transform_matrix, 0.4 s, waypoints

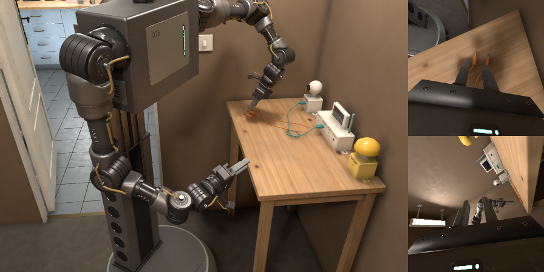R 366 78 118, 38 91 18, -31 31 -90, 30. L 186 601 69, -41 1 -91, 3 100 -1, 30. Base. Camera 721 -839 849, -41 74 -53, 87 49 0
right matrix: 0.872 -0.311 0.379 0.366 -0.282 0.313 0.907 0.078 -0.400 -0.898 0.185 0.118; gripper: 0.030
left matrix: -0.911 0.025 -0.412 0.186 0.025 1.000 0.005 0.601 0.412 -0.005 -0.911 0.069; gripper: 0.030
base: 0.000 0.000 0.000

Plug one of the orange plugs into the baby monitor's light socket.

right matrix: 0.873 -0.310 0.378 0.365 -0.281 0.314 0.907 0.078 -0.399 -0.897 0.187 0.118
left matrix: -0.906 -0.001 -0.424 0.172 -0.001 1.000 0.001 0.599 0.424 0.001 -0.906 0.014
